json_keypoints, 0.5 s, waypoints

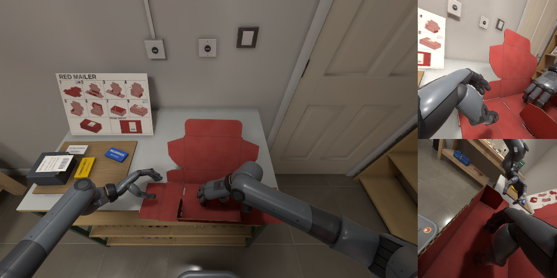R 395 -19 818, 0 0 -100, 8 100 0, 55, tips 16 10 123, 27 81 124, 6 81 124, -16 82 121. L 441 205 861, -5 -82 -57, -97 18 -18, 52, tips 16 -13 124, 27 -81 125, 6 -81 124, -16 -81 121. Base. Head 0 50. Camera 125 0 1516, 65 0 -76, 0 -100 0
{"right": {"points": [395.5, -19.0, 938.4, 392.2, -55.9, 818.3, 398.2, 18.8, 818.6], "thumb": [15.9, 9.7, 123.1], "index": [26.7, 81.1, 124.5], "middle": [5.6, 81.2, 124.0], "ring": [-15.7, 82.1, 120.9]}, "left": {"points": [446.7, 303.0, 929.9, 406.2, 211.2, 854.9, 475.6, 198.2, 867.6], "thumb": [16.2, -12.8, 123.9], "index": [26.6, -80.8, 124.7], "middle": [5.6, -81.2, 124.2], "ring": [-15.6, -81.1, 121.1]}, "base": [0.0, 0.0, 0.000], "head": [-0.001, 0.871]}

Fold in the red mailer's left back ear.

{"right": {"points": [393.6, -21.8, 928.5, 389.6, -57.6, 808.5, 395.7, 14.6, 808.6], "thumb": [16.8, 12.4, 123.4], "index": [26.6, 81.6, 124.8], "middle": [5.6, 81.4, 124.1], "ring": [-15.4, 81.7, 120.9]}, "left": {"points": [535.3, 285.4, 929.6, 493.2, 205.4, 840.9, 568.6, 183.7, 861.7], "thumb": [16.5, -8.2, 123.9], "index": [26.8, -86.1, 124.7], "middle": [5.6, -85.6, 124.2], "ring": [-15.8, -86.5, 121.1]}, "base": [0.0, 0.0, -0.001], "head": [-0.003, 0.870]}
